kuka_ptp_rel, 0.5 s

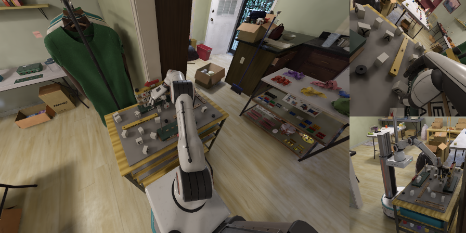R joints 24 57 59 13 89 -146, 728 -160 87, 8 -2 -100, 18 98 0, 51, tips 21 30 176, 33 102 178, 9 102 178, -14 57 93, -30 55 85. Torso joints 540. Base. Head -31 49. Camera 9 115 804, 56 -34 -75, -52 -85 0

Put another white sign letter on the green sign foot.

PTP_REL {A1 -0.05, A2 2.33, A3 0.05, A4 1.77, A5 -3.12, A6 -0.18}
GRIP(22.0)
SET_thumb({thumb_x 0.2, thumb_y 9.6, thumb_z 0.1})
SET_index({index_x 0.1, index_y -8.7, index_z 0.1})
SET_middle({middle_x 0.0, middle_y -8.7, middle_z 0.2})
